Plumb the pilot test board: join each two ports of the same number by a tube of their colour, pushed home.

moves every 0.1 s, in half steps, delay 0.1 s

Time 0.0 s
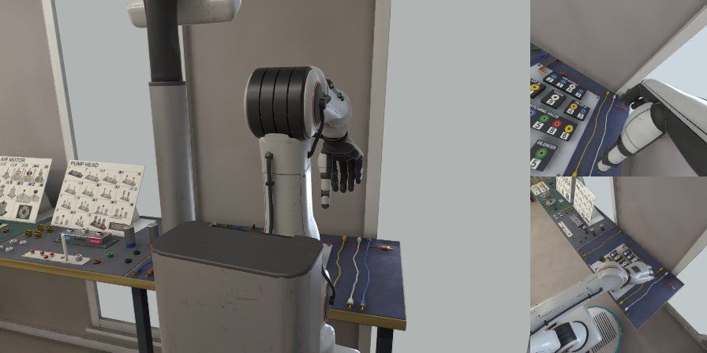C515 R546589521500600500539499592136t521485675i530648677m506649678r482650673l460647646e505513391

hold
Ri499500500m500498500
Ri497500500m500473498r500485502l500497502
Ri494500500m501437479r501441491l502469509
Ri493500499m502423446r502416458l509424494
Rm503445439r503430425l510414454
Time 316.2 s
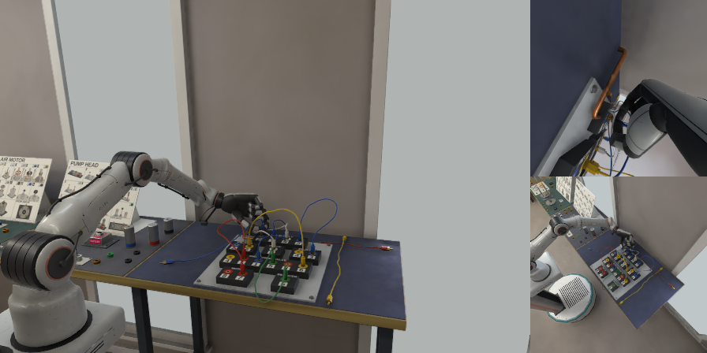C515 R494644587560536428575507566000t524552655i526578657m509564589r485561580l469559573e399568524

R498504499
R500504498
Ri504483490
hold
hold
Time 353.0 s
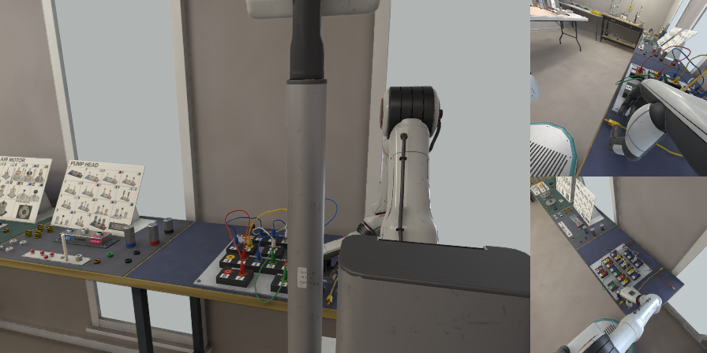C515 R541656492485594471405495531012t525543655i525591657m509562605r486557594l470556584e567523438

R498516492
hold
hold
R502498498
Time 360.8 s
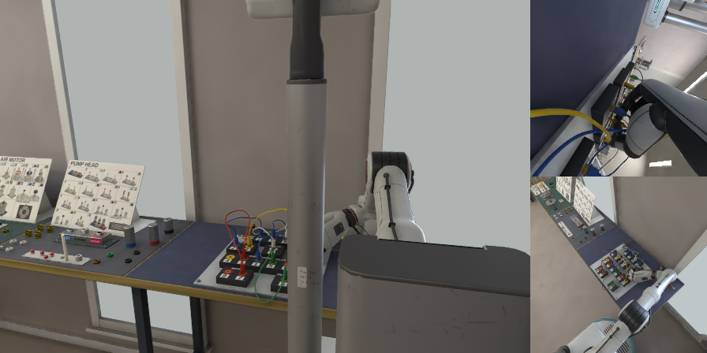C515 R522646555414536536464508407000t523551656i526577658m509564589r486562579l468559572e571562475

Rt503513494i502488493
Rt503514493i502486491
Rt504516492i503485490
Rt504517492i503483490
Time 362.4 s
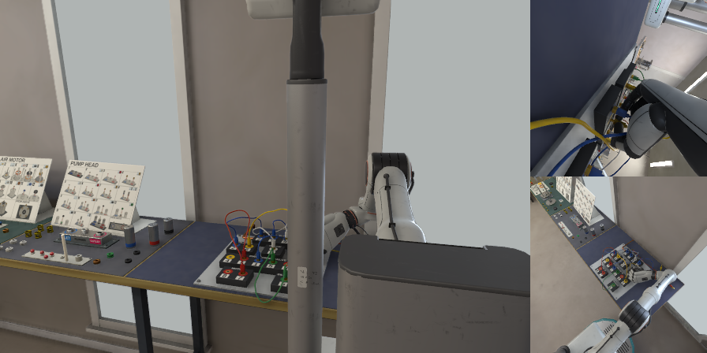C515 R522647555414536536464508407000t521551655i526577659m510564590r486561580l469559573e571563476

R500512498t506525486i505475483m500500499
R500514498t507529484i506472480l500500499
R499514496t508531481i507470477
Rt509534479i507467474
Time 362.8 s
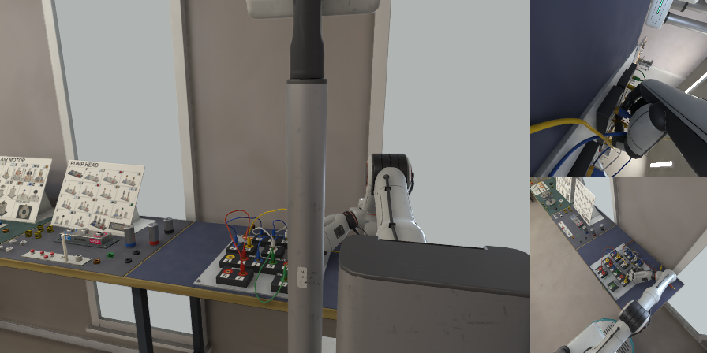C515 R522648555414536536464508407000t520552655i526577659m509564589r486561580l469559572e571563476

Rt510535478i508466473
hold
hold
R499502496t510532481i507469476m500500502r499500501l501500501
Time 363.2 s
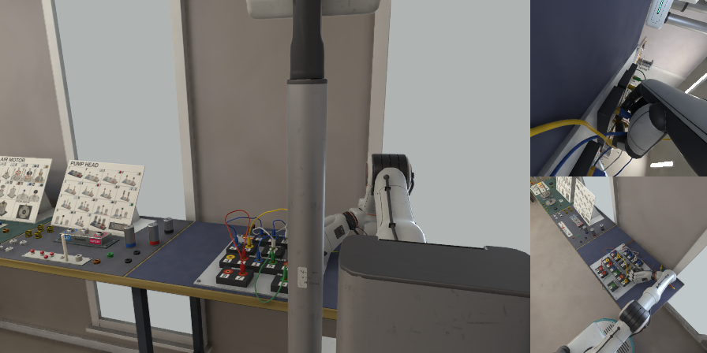C515 R522648555414536536464508407000t519552655i526577659m509564589r486561579l468559572e571564476

R502498498t508518490i504484487m500501505r500498506l501500504
R502496498t506500498i500503496m500499512r500497512l501497509
R502496498500500498500t505494500i499510498m499498513r500499508l501498507
R498492498493500487500t504493500i499511499m499498511r500499504
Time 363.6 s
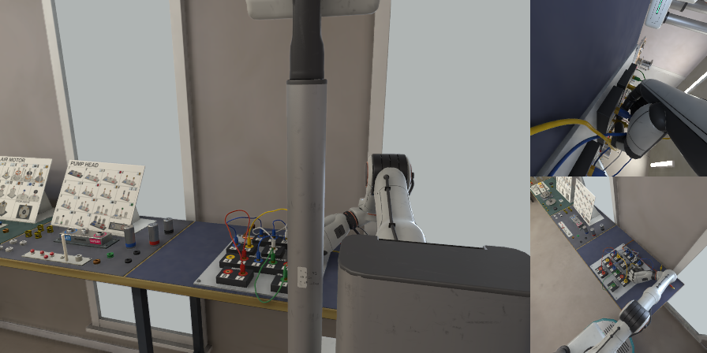C515 R523648555414537536464508407000t522551654i526579656m509563597r486558588l469557579e571564476

R494484499487502476500t502493501m499499508r500500503l500500502
R492478502483502469500t501497500i500502500m500500506l500500502
R494474501480500465500t499500500m500500502r500500503l500500502
R494476501480500465500m500500499r500499502l501500502
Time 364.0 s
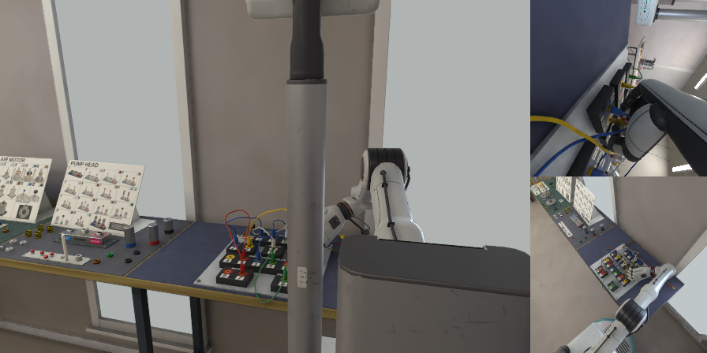C515 R522646555423555532465505407010t525544654i525589656m509561607r486558592l469557582e568560475

R494474501483502467500
R494478501486502472500t500501500l501499501
R496482501489502478500l500499501
R498488498493500487500
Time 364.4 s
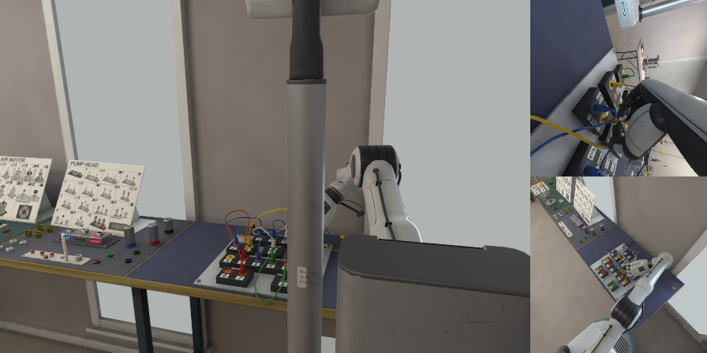C515 R522643555438575524464501407008t524546654i525588656m509561606r486557594l470556584e562558474

R500490498497500495500
hold
hold
hold
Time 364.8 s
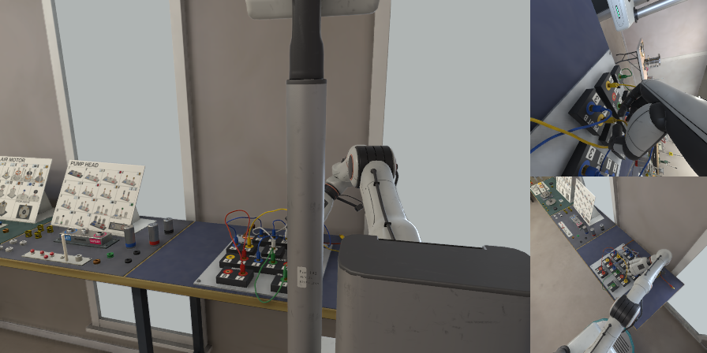C515 R521642555442578522464500407008t524546654i525588656m509561606r486557594l469556584e561558474

R503492495t500504500i500496500
R505488493
Rt500504500i500495500
Rt500503500i500495500
R502502498i500495500m500501500
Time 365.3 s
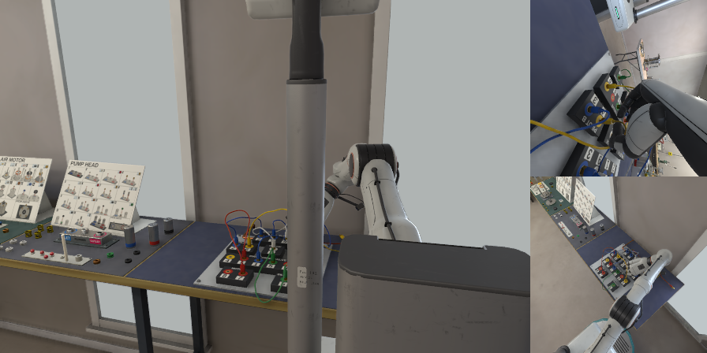C515 R522640554442578523464500407002t524549654i525585656m509561606r486557594l469556584e561557474

R502506498t500503500i500495500
R502508498t500503500i501495500
R503506497t500504500i501495500
R503504497t500504500i501495500
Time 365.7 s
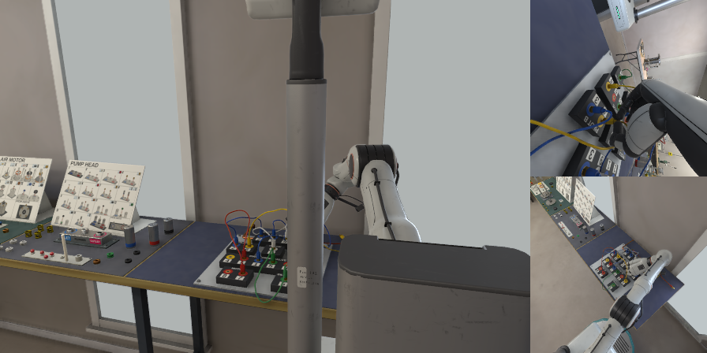C515 R522642555442578523464500407000t524553655i526579657m509562605r486557594l469556584e561557474

R503506497t501504500i500500499
R503512497t501504500
R502516498t501504500
R499518496
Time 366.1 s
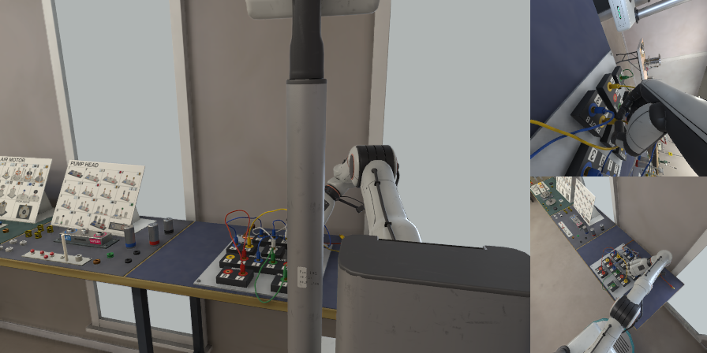C515 R522643554442578523464500407000t523557654i526579657m509562606r486557594l469556584e561558474

R497522497t503501499i500496498m500500499l501500500
R497524495i500495498m500500497r500500498l501500499
R499528494t505501500i501494497m500500496r500501497l501500498
Rt506502501i501494497m500500496r500501497l500500497
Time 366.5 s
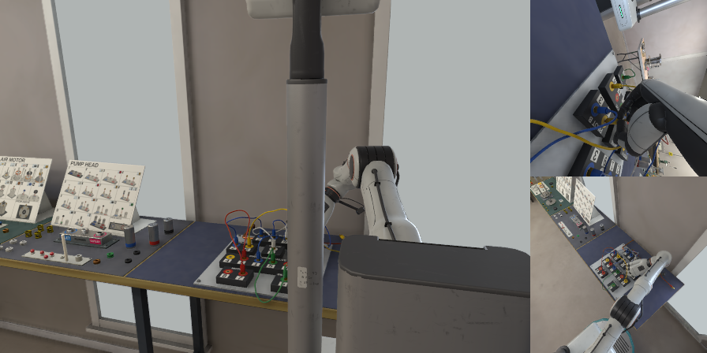C515 R522644555442578523464501407000t519559651i526580657m509562605r486557593l470556584e561558475

R499522494
Rt507503502i501493497m500500498r500500498
hold
Rt507505501r500500498l501501499
R500522498i502492496m500500499
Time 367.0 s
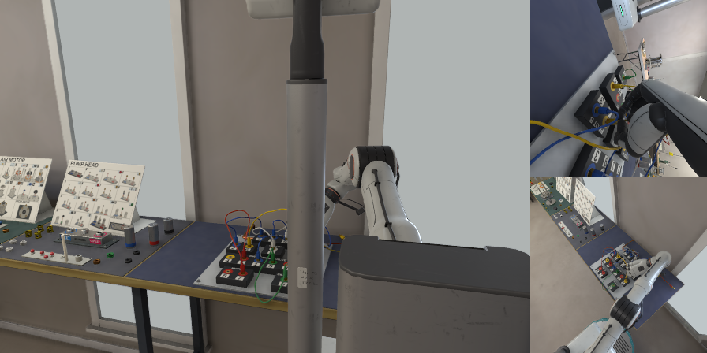C515 R522645554442578523464501407000t518558650i526579657m509562600r486557589l470556581e561558475

R502524502
R502524502t507506500i502491495m500500499l500500499
hold
Rt507507500i502489495m500500499r500501499
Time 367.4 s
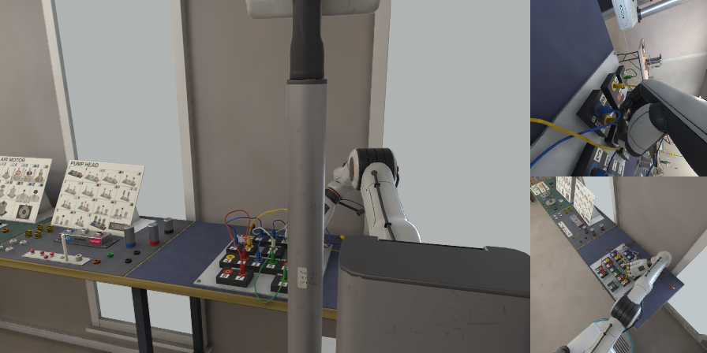C515 R523646555442578523464501407000t519559650i526580657m509563599r486558588l470557580e561560475

hold
Rt507507499i502488494m500500499
R500512498t506502501i501493496m500499501r499500501l501500501
R502506498t505492503i499503498m500499504r499500503l500500502
R502502498t504485504i498509499m500500507
R502498498t505484504i498510500r500500503l500500502
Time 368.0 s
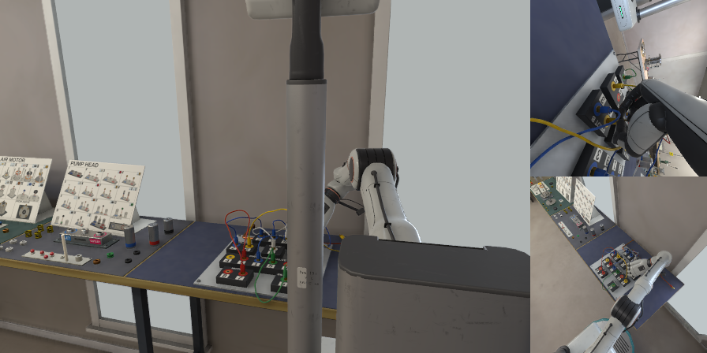C515 R523645555442578522464500407000t521557651i527581656m509561601r486558589l469556581e562560475

Rt505485505r500500503l500500502
R502498498
R512478498498502502500t500499501r500499502l501499502
R522454499499508504500t499503499
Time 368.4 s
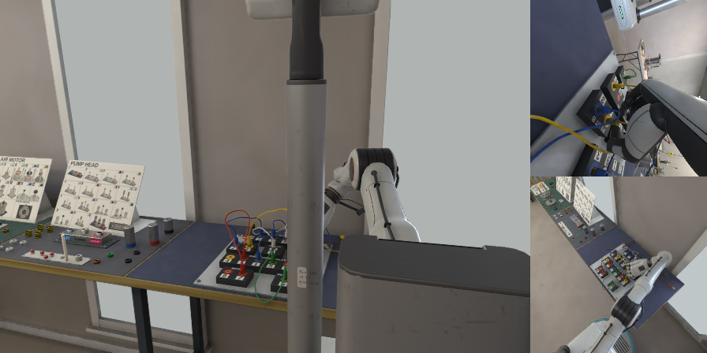C515 R523645555442578522464500407015t526540656i525590656m509562605r486558593l469556583e562560475

R531434502495518507500
R531426502492526512500
R527430502491530514500
R523440503491532514500
